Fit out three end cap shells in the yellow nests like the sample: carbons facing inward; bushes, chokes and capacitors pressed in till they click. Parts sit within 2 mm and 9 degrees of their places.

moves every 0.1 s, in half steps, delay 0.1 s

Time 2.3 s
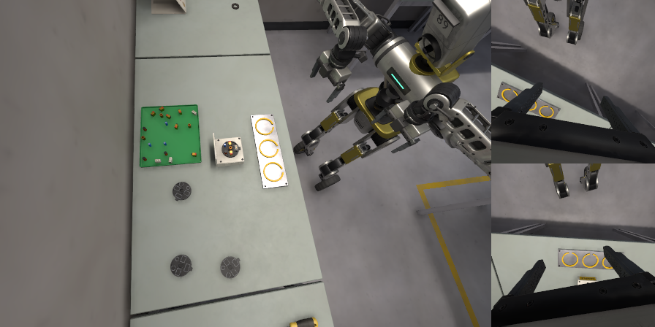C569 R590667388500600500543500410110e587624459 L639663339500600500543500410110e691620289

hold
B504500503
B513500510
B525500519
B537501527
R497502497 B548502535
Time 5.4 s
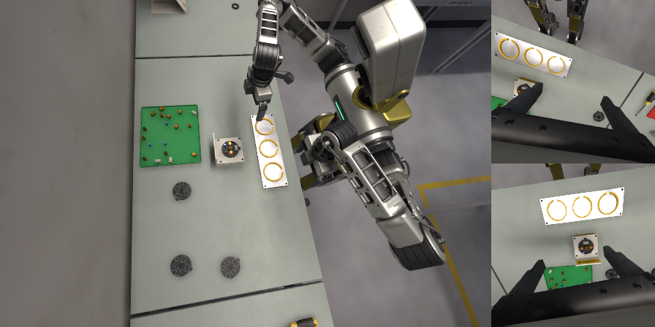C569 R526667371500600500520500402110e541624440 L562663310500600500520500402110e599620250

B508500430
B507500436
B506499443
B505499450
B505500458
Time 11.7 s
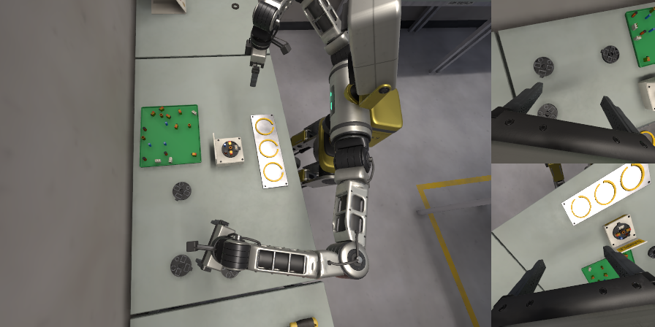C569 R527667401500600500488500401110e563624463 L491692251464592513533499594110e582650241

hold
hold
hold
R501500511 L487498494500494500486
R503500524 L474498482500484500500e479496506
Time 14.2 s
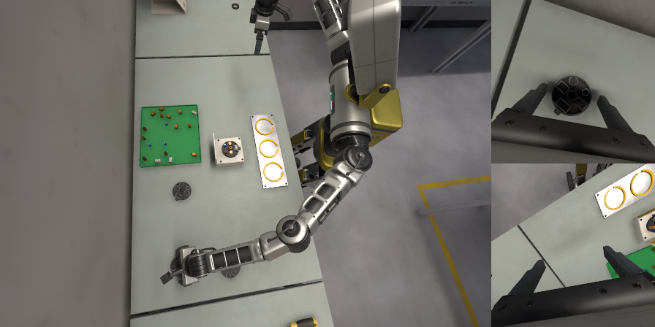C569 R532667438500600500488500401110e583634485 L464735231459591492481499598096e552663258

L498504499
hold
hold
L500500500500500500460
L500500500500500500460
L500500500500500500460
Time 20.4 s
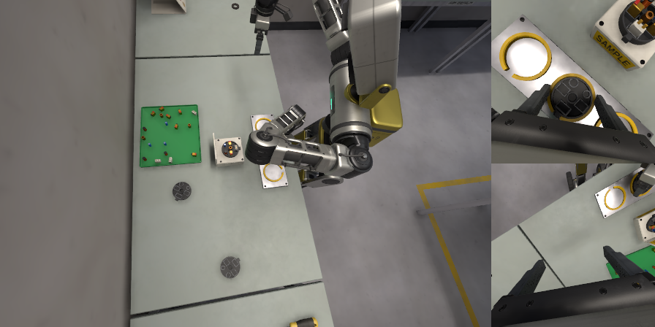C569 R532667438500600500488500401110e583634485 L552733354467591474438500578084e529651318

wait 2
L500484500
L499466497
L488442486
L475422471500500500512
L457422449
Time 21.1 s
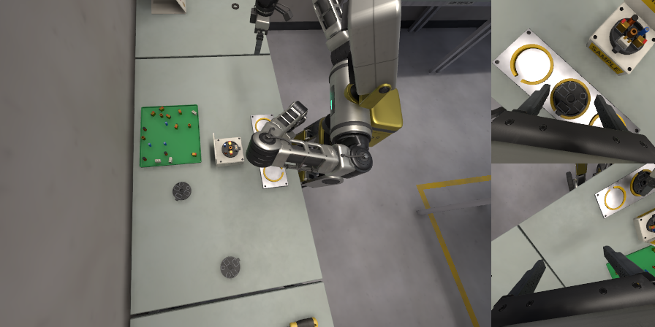C569 R532667439500600500488500401110e583634485 L549720351468591474438500578086e530643310

L440432431499502502500
L428448421
L421462417500502500500e554482372
L415476417e558496388
L411486422498502499500e552508405
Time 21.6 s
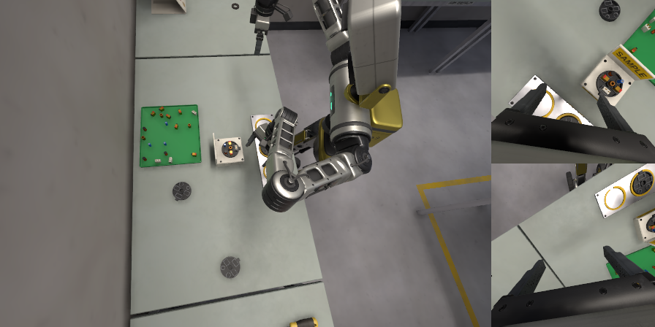C569 R532667438500600500488500401110e583634484 L529707330467591475439500579096e542636275

L406492427497502501500e543518430
L399498433499502502500e534516450
L395502440499504502500e522512471
L390504449
L386512456
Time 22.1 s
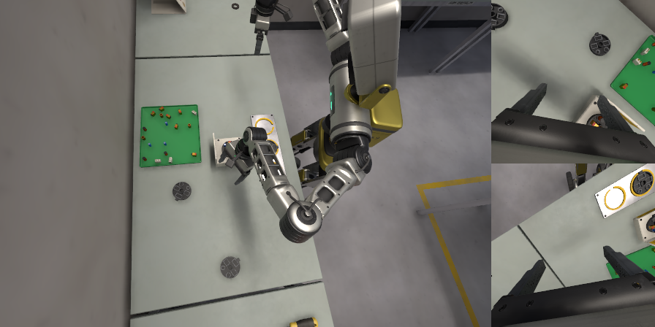C569 R532667438500600500488500401110e583634484 L501706312466591476441500581096e550640263

L385520464500502500500
L387532473500504500500
L389542478
L397556482499502502500e457528551
L409566489
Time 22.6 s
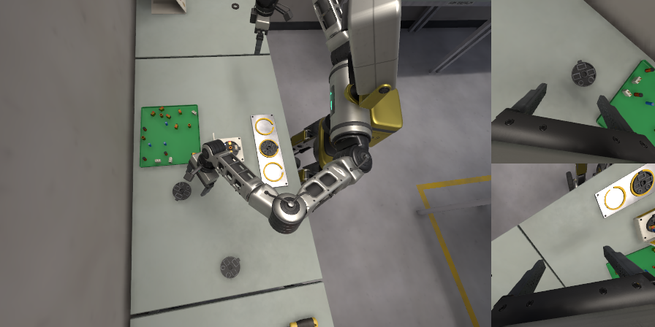C569 R532667438500600500488500401110e583634484 L470716304467591476442500582096e541646272

L435570492499502502500
L461566498
L480550502
L494534505
hold
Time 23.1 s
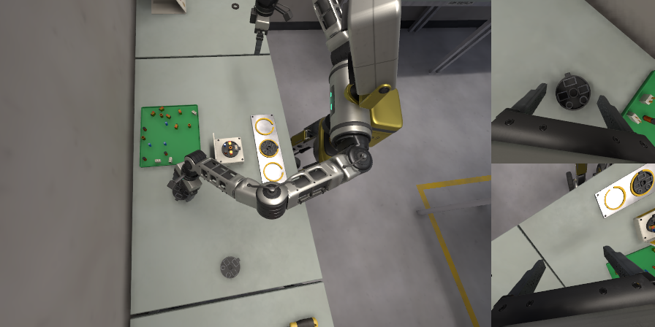C569 R532667438500600500488500401110e583634484 L460731303466591476443500582096e536655280

hold
L499502502
L499502502
hold
hold
L496510499
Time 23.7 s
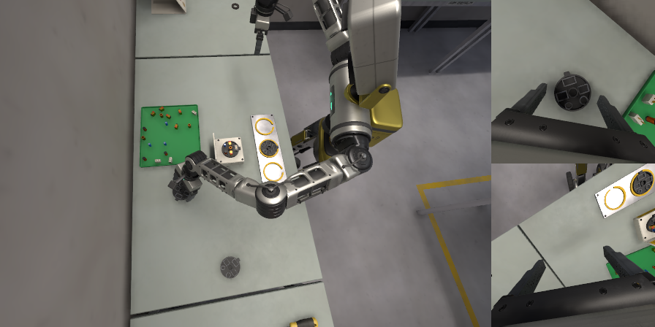C569 R532667438500600500488500401110e583634484 L460731303466591476443500582096e536656280

L492518498
L491520495
L493516496
L496512499
L498506499
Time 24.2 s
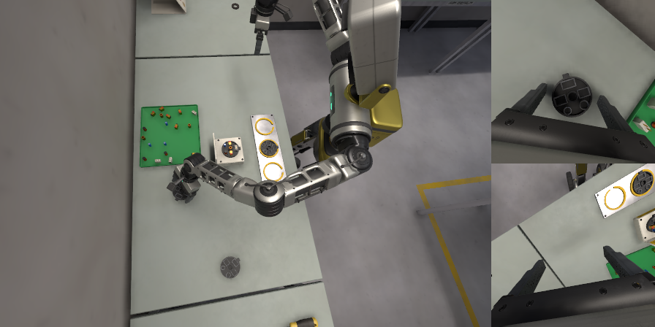C569 R532667438500600500488500401110e583634484 L458736302466591476443500582096e535659282

hold
hold
L500500500500500500460
L500500500500500500460
L500500500500500500460
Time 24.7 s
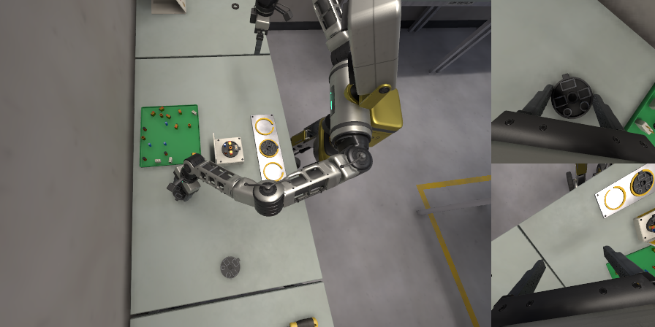C569 R532667438500600500488500401110e583634484 L458736302466591476443500582074e535659282

L500500500500500500490
L500500500500500500490
L500500500500500500490
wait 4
L500484500
L500462500499502502500
L506430502500508500500
L517404507500516500500
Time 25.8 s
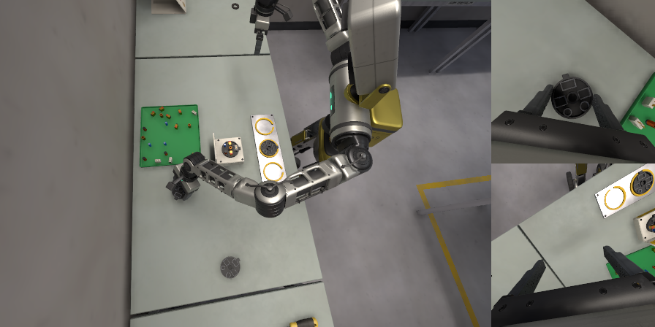C569 R532667438500600500488500401110e583634484 L459728302465591477446500584074e536654279

L538394518500538500500
L563400528500562500500e555444429
L577420534501578498500
L584446539501586498500
L586472541501588498500
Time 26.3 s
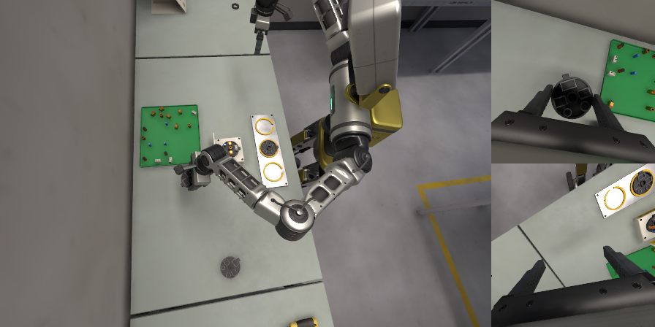C569 R532667438500600500488500401110e583634484 L476704310457590501502500600074e551643260

L584490545501588498500
L582498546500590500500
L581500548500590500500
L580502552501590498500e519506485
L577502555501590498500
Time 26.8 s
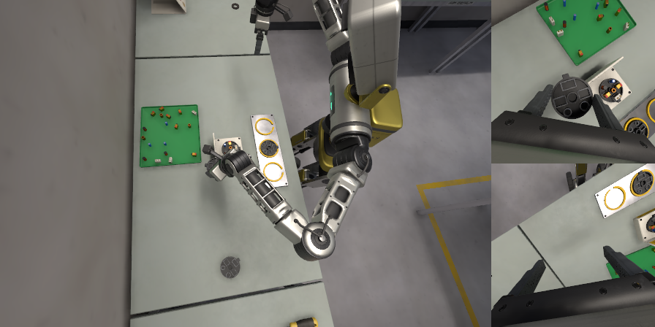C569 R532667438500600500488500401110e583634484 L499702323472591532576501565074e561647251

L575502557501590498500
L572502558501590498500
L569500561501590498500
L566500563501590498500e455496536
L563500566500588500500e448494547
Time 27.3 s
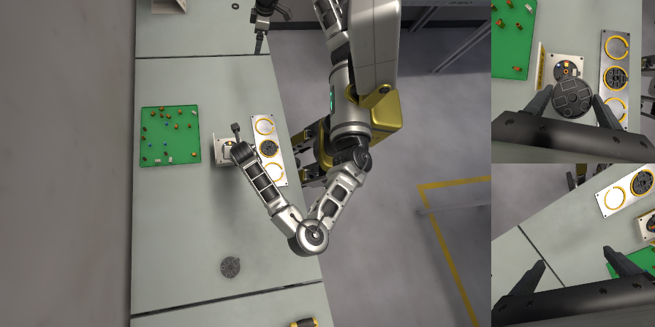C569 R532667438500600500488500401110e583634484 L519702339507591541599500484074e555647256

L562500570500588500500e442492557
L560500571501588498500e434496576
L557500574501588498500e436496585
L554500575502588501500
L553502577502588501500
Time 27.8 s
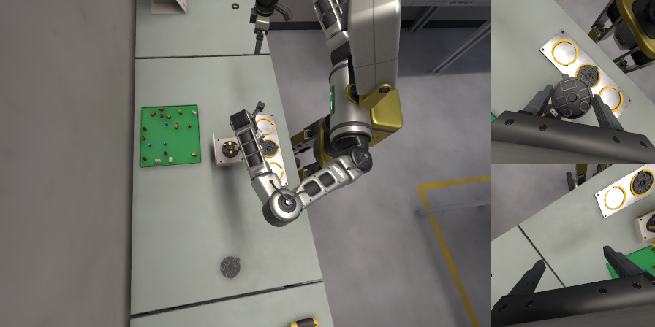C569 R532667438500600500488500401110e583634484 L535702359536591522553500415074e538646278

L551512579500588500500
L548528580500586500500
L546554575502580501500e475526635
L540574567502572501500
L528580546502550501500
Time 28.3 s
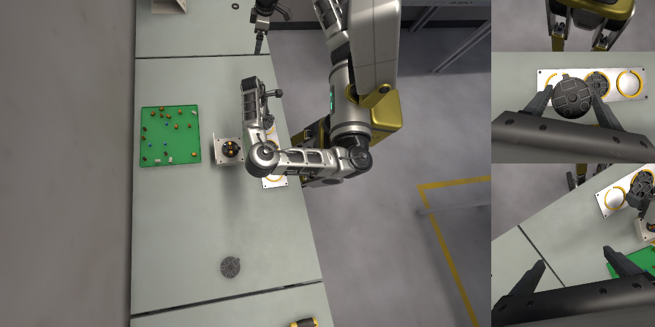C569 R532667439500600500488500401110e583634484 L548713380541590490476500403074e529653314

L515574526502528501500
L505554510
L501532503500502500500
L500514500
L500504500
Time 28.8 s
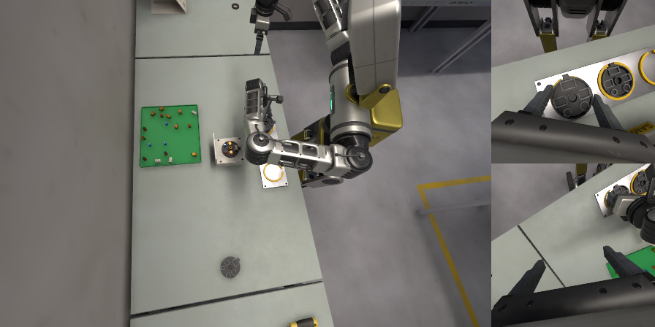C569 R532667438500600500488500401110e583634484 L550726383540590485463500407074e529660321

hold
hold
L498508499
L498514499
L500520500
L499522502499502502500
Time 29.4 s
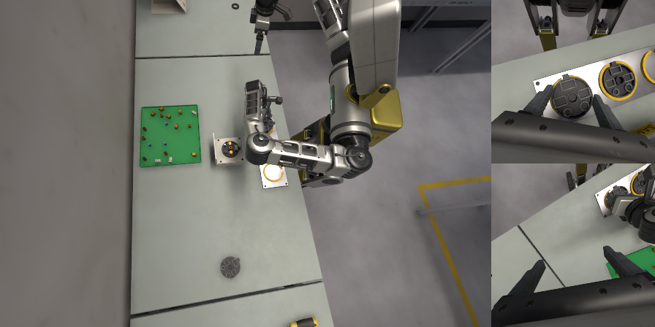C569 R532667438500600500488500401110e583634485 L550728383540590485464500407074e529662321

L500520500
L500516500500500500500
L500512500
L500508500
L500506500
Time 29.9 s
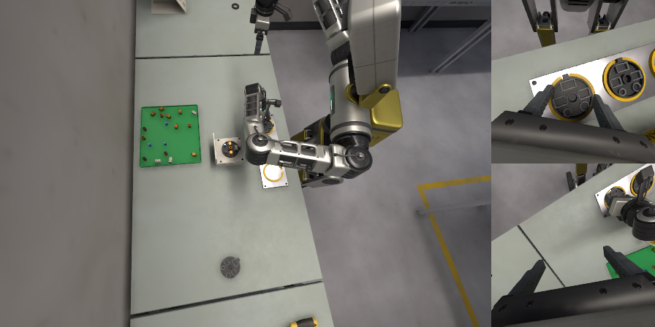C569 R532667438500600500488500401110e583634484 L550733383539591484463500407074e529664322

hold
hold
L500504500500500500510
L500502500
hold
hold
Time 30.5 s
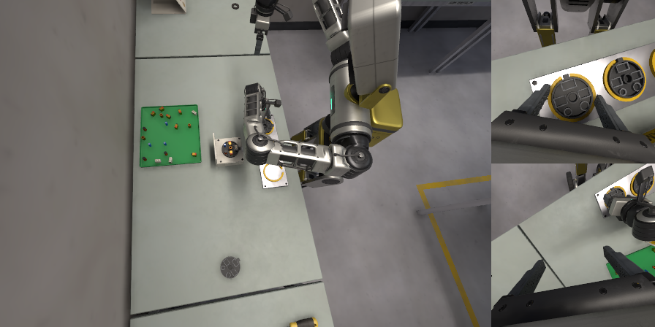C569 R532667438500600500488500401110e583634485 L550733383539591484463500407084e529664322

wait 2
L501486498
L499464496
L491436482500496500500e494456473
L480418462499490502512
L466422435501482503500
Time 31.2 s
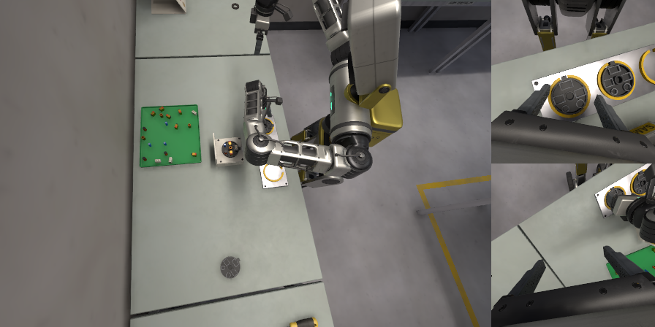C569 R532667439500600500488500401110e583634484 L549723380539591485465500406087e529656316

L455436410502476501500
L447460394500472500500
L447478389499470502500
L447492387499470502500e536492392
L448498383499472502500e544492399
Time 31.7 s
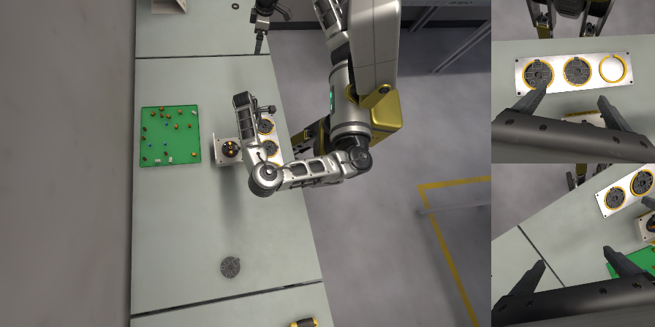C569 R532667438500600500488500401110e583634484 L535710354540592497490501401096e534650284

L451500382499470504500
L455502381497470503500
L458500380497470503500
L462500379499470502500
L467500379499470502500e561502439
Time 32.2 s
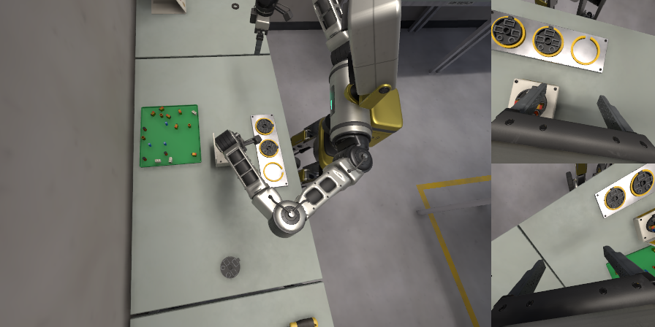C569 R532667438500600500488500401110e583634485 L522710321537593508519500402096e550652260

L470502375497470503500e558500449
L474500375497470503500
L478500374497470503500
L483500373497470503500
L487502374497470501500
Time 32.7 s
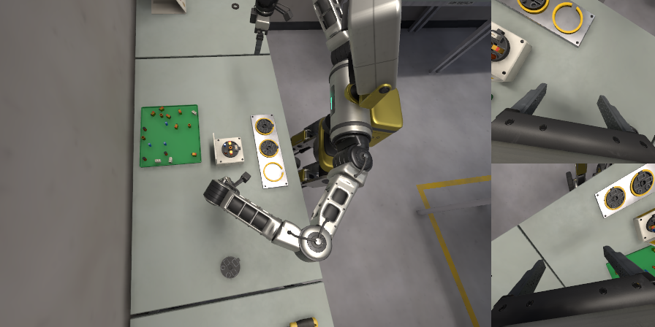C569 R532667438500600500488500401110e583634485 L515710286531594517547500412096e565654248

L489502375497470501500
L491502374497470503500
L496512373497470503500
L498528378497472501500
Re502500501 L498548386497474501500e490506505
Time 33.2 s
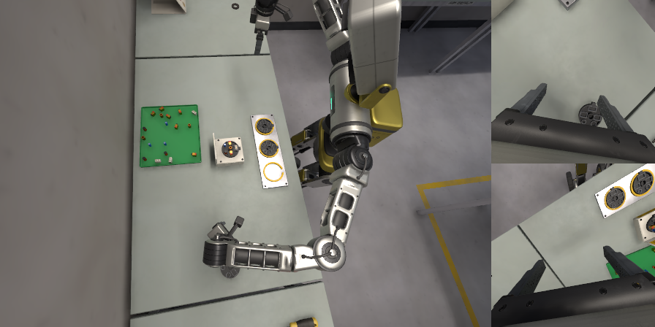C569 R532667438500600500488500401110e583634485 L512712250523594524571500429096e571656244

L497562401497476501500
L497568430497484503500
L498568460497490501500
L497552482
R500500500 L497534495
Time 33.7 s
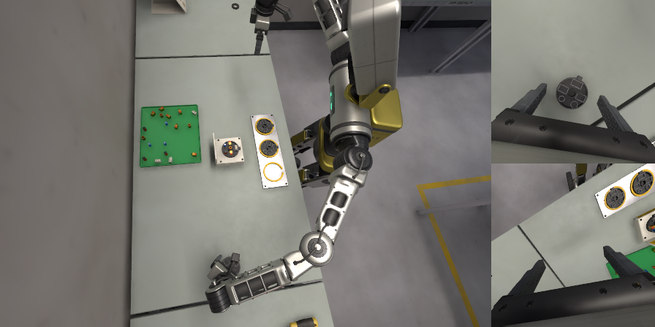C569 R532667438500600500488500401110e583634484 L512728230518595526582500442096e565661248

L498516499497500501500
hold
L498500499
hold
hold
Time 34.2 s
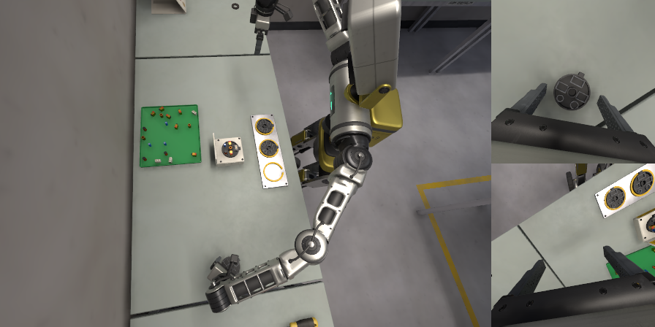C569 R532667438500600500488500401110e583634484 L512731230518595525581500442096e564662248

L503510505
L504520508
L504520508
L503516505
L501510503
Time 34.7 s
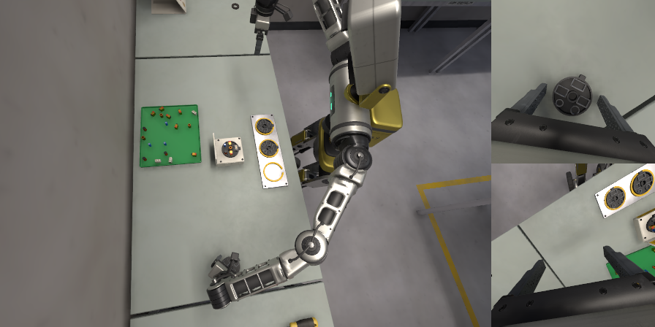C569 R532667438500600500488500401110e583634484 L513736231518595525581500442096e565663248

L502506501
hold
hold
L500500500500500500460
L500500500500500500460
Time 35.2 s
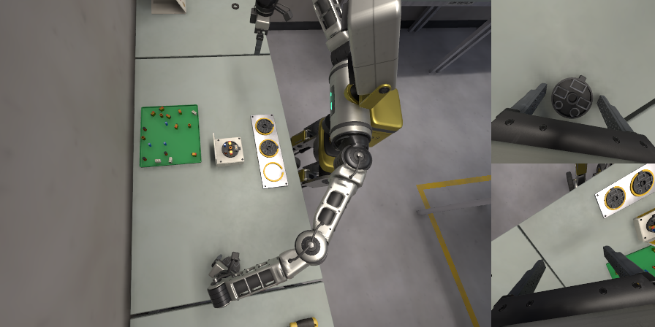C569 R532667438500600500488500401110e583634484 L513736231518595525581500442082e565663248

L500500500500500500460
L500500500500500500490
L500500500500500500490
L500500500500500500490
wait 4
L500484500
L499466504
L496440520500502500500
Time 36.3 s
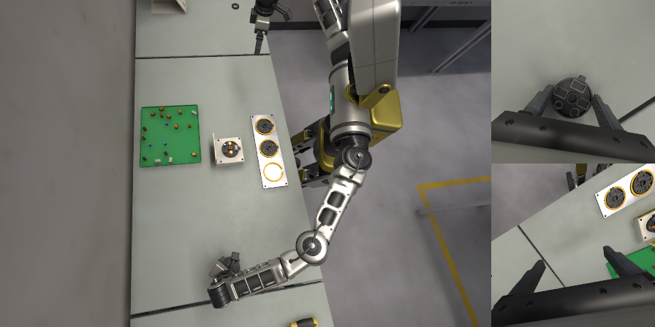C569 R532667438500600500488500401110e583634484 L513733232518595525581500442074e567662247

L492422539500504500500
L486428571501508498500
L482448599501512498500
L481468616500516500500e494484505
L487482622502516501500e486488506
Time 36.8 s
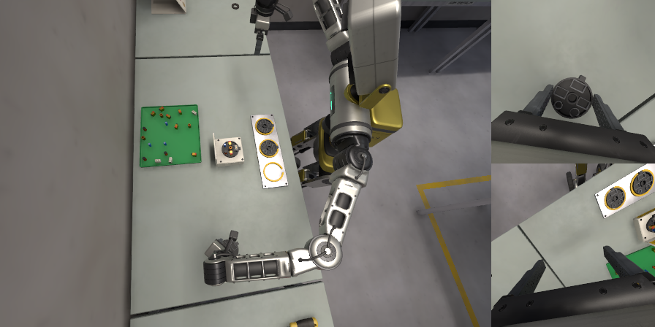C569 R532667438500600500488500401110e583634484 L509717253520595522576499435074e570656245

L495492624502516501500e482490509
L503498625502516501500
L516500622503516499500
L530500618501518498500
L547500613502518501500
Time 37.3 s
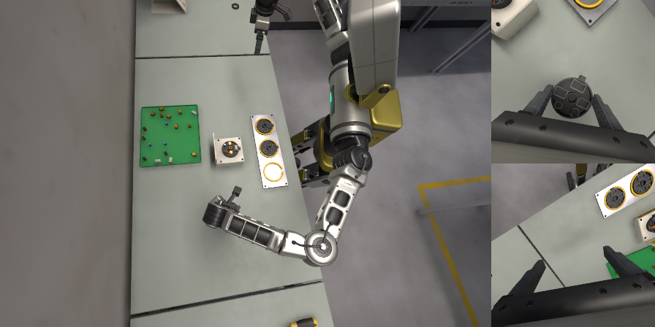C569 R532667438500600500488500401110e583634484 L512716287524595519564499423074e565654248

L561500607502518501500
L577500597503518499500
L588500588501516498500
L595502580501516498500e497494501
L599502573503516499500e494494505
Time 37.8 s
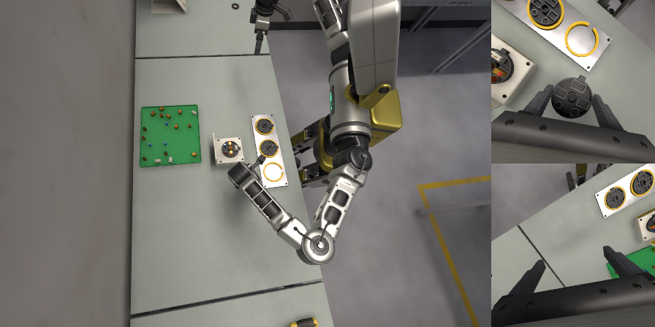C569 R532667438500600500488500401110e583634484 L534716313526595515550499414074e564654249

L601510565503514499500e492500506
L597522557501514498500e482506511
L578534545501512498500e477512512
L555542532503508499500e479512512
L530538518e487514508
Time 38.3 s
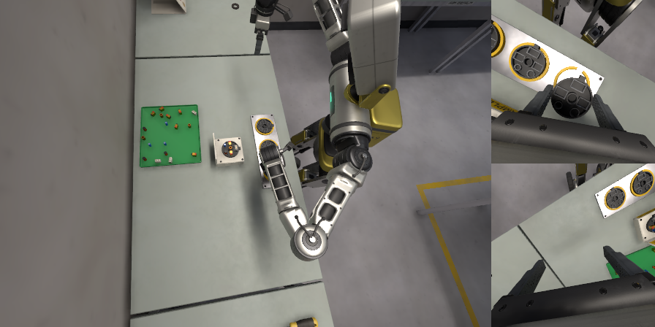C569 R532667438500600500488500401110e583634484 L557723327529595512540500408074e559656252

L511528505e492514504
L502514501500500500500e499506502
L500504500
hold
hold
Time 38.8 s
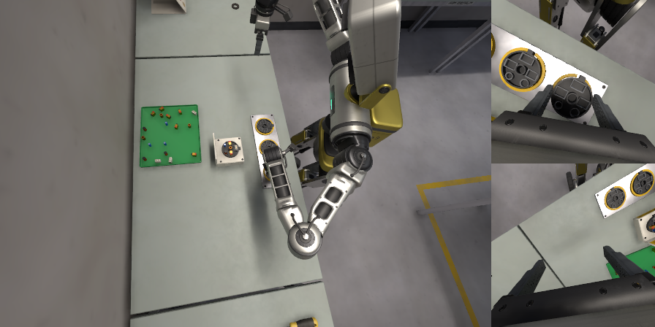C569 R532667438500600500488500401110e583634484 L559727328529595512540500408074e558657252

L500506500
L501514498
L501520498
L500522500
L500520500
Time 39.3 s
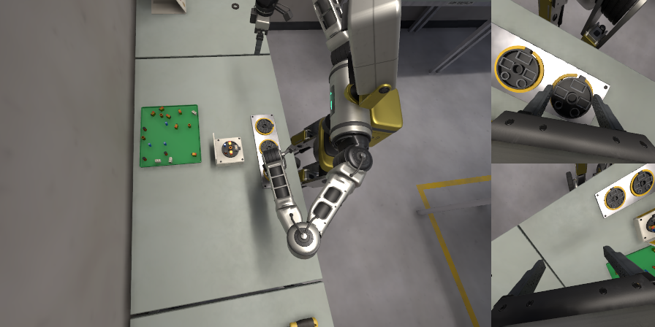C569 R532667438500600500488500401110e583634484 L559731327529595512539500408074e558659253

L500516500
L500512500
L500508500
L500504500
hold
hold
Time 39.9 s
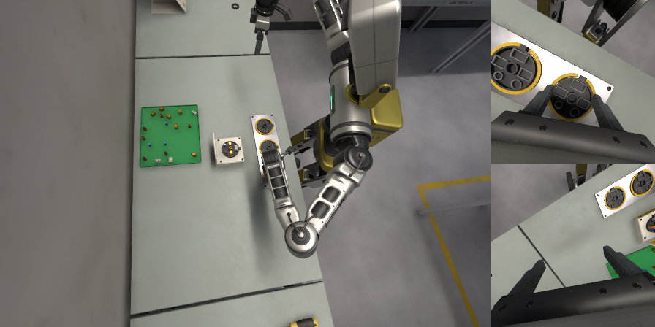C569 R532667438500600500488500401110e583634484 L559733327529595512540500408074e557660253

L500502500500500500510
hold
hold
hold
hold
hold
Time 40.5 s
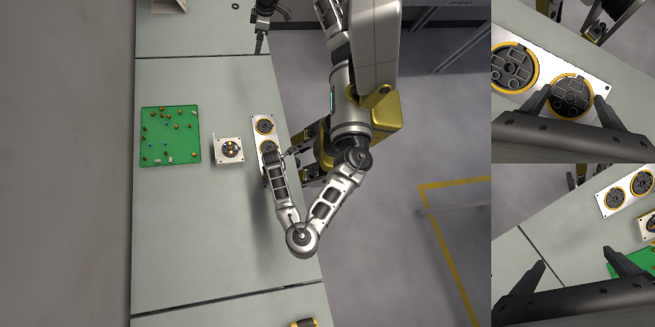C569 R532667438500600500488500401110e583634484 L559733327529595512540499408082e558660253

L498484508
L498462508
L497430501
L496402499500496500500
L492382498500492500500e520452489
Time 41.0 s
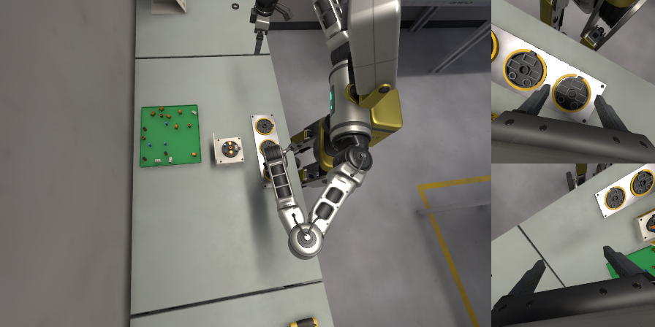C569 R532667438500600500488500401110e583634485 L558718328528595513541500409084e560655251

L489372496501490498500e519450493
L482370497501486496500e516456497
L473372492501480496500e516460497
L464374489501472496500
L453380483502464494500
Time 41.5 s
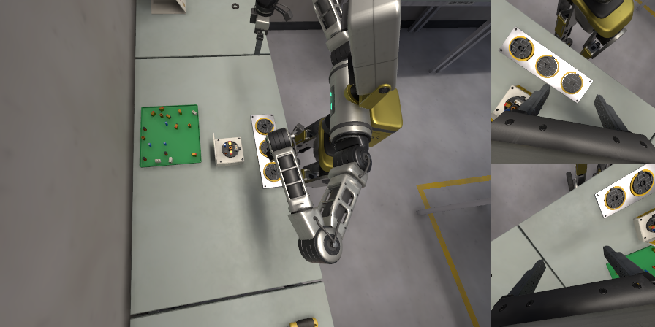C569 R532667438500600500488500401110e583634484 L552683326527595519556500417084e565643250

L432402470504450495500
L412428454506436495500
L404462437508428494500
L404488426508428496500
L419500429505438497500e526512485
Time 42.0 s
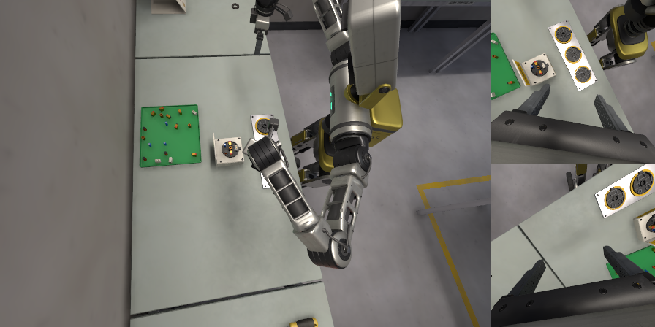C569 R532667438500600500488500401110e583634484 L529666312515592537593500462084e570644247

L439504439505452497500e523508488
L459502456503468499500
L475502471500482500500
L490502486499492502500
L497500497
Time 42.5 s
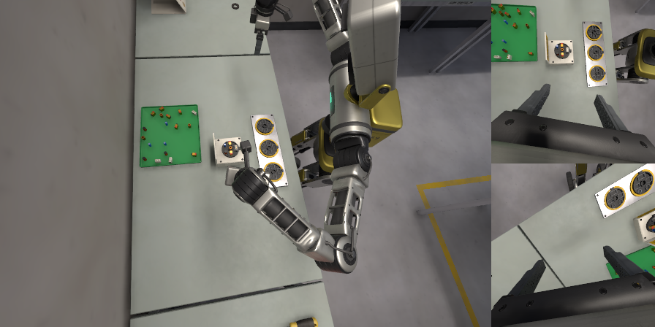C569 R532667438500600500488500401110e583634484 L519667302505591542599500488084e573645245

hold
hold
B500500501
B502500510
B505500527
L499502497 B508500544
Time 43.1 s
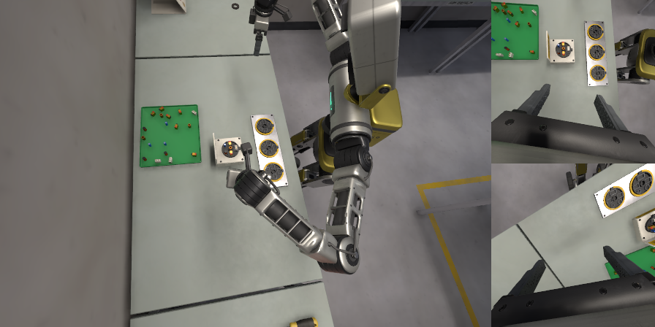C569 R528667435500600500492500400110e577634483 L521666298503591542600500492084e577645243

R497500497 L499502496 B510501555
L501500496500498500500 B511501560
B511500558
B509500549
B506500534
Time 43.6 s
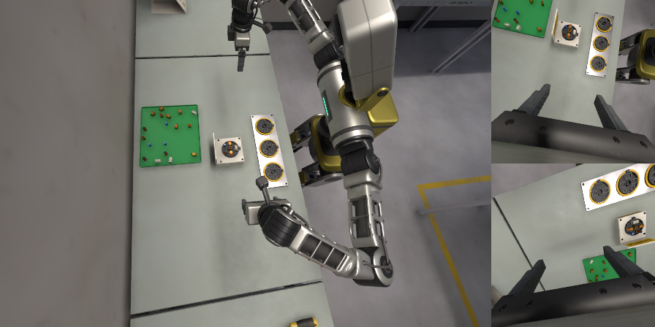C569 R510667414500600500513500401110e548634471 L532667278494591542599500514084e599645236

R502500501 L499500502 B503500516
B499500509
R501500504 L499500504 B496500516
R502498501 L502500501 B493500531
B491500545
